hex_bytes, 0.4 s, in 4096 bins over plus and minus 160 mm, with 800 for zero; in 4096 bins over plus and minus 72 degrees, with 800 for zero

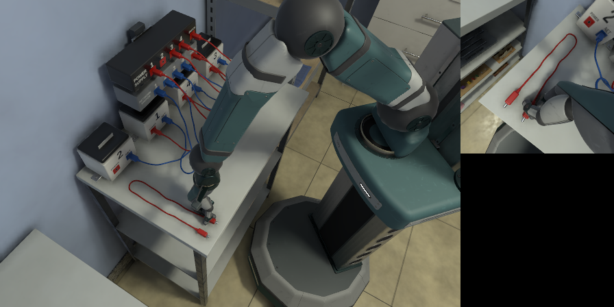R -4 832 364, 51 80 -32, -68 60 43, 0, tips 45 54 113, 20 45 120, 6 40 64. Base. Camera 841, 4 82 56, 100 -5 0

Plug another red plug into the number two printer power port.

7F67D77C7800800800FFF800800800800800800800800800800800800
